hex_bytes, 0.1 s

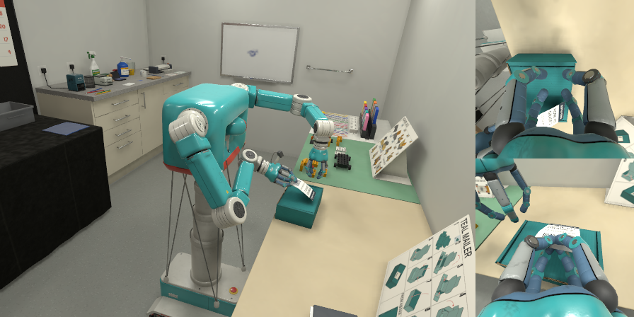R 267 590 1102, 93 34 -12, -34 70 -63, 0, tips 0 -7 122, 7 0 123, 0 7 123, -7 0 123. L 378 594 1188, 0 100 1, 93 0 37, 36, tips 0 25 123, 25 0 123, 0 -25 123, -25 0 123. Base. Camera 1511, 2 41 91, 100 -5 0

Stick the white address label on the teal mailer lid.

7CF841810800800800FFF8008008008008008008008008008008008007B67D88027CF7DA80EB51800800800800800800800800800800800800800800800
